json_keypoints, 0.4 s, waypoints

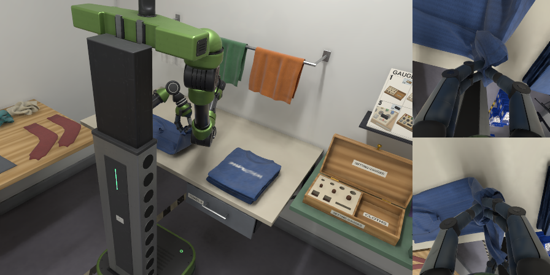R 523 9 976, 0 1 -100, -20 -98 -1, 0, tips 0 -7 146, 12 9 146, -12 10 147. L 325 18 976, 0 0 -100, 14 -99 -1, 1, tips 0 15 144, 12 -3 147, -12 -3 146. Base. Camera -881 -798 1854, 74 41 -53, 53 -85 8
{"right": {"points": [523.0, 7.9, 1096.4, 524.6, 19.0, 976.5, 520.6, -0.6, 976.3], "thumb": [0.0, -6.8, 146.1], "index": [11.5, 9.3, 146.4], "middle": [-11.5, 10.0, 146.9]}, "left": {"points": [325.7, 17.6, 1095.6, 326.8, 7.5, 975.5, 323.8, 28.8, 975.6], "thumb": [0.0, 15.2, 144.5], "index": [11.5, -3.4, 146.6], "middle": [-11.5, -3.3, 146.0]}, "base": [0.0, 0.0, 0.000]}

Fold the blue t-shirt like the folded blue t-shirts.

{"right": {"points": [523.2, 52.7, 1123.3, 524.9, 63.2, 1003.3, 520.4, 43.7, 1003.2], "thumb": [0.0, 13.0, 135.6], "index": [11.5, -4.1, 140.6], "middle": [-11.5, -5.9, 140.1]}, "left": {"points": [326.4, 62.8, 1122.8, 327.5, 53.4, 1002.7, 324.3, 73.2, 1002.8], "thumb": [0.0, -1.0, 137.8], "index": [11.5, 10.5, 139.6], "middle": [-11.5, 8.6, 140.1]}, "base": [-0.1, -0.1, 0.000]}
